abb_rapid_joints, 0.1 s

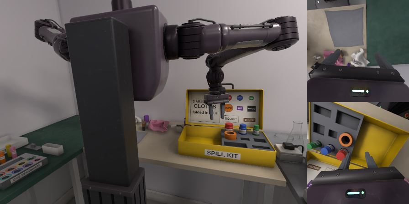R joints 100 74 -115 120 -80 -6 115, 356 -341 171, -6 -6 -100, -33 94 -4, 46. L joints 143 59 -140 117 -77 21 124, 419 311 312, 0 0 -100, 26 97 0, 110. Torso joints 820. Base. Camera -508 -256 450, 94 27 -22, 27 -96 -5
T_ROB_R: MoveAbsJ [99.7,74.5,-114.9,119.7,-80.2,-5.7,115.1], vmax, fine, tool0;
T_ROB_R: g_MoveTo 45.6;
T_ROB_L: MoveAbsJ [142.9,59.3,-139.9,117.1,-77.5,20.5,124.0], vmax, fine, tool0;
T_ROB_L: g_MoveTo 110.0;
Set_torso [820.2];
Set_base [0.0,0.0,0.0];

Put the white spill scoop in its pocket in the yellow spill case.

T_ROB_R: MoveAbsJ [102.2,64.3,-118.3,121.4,-79.2,-3.3,117.6], vmax, fine, tool0;
T_ROB_L: MoveAbsJ [143.0,59.3,-139.8,117.0,-77.5,20.7,123.9], vmax, fine, tool0;
Set_torso [819.0];
Set_base [-0.1,-0.1,0.0];
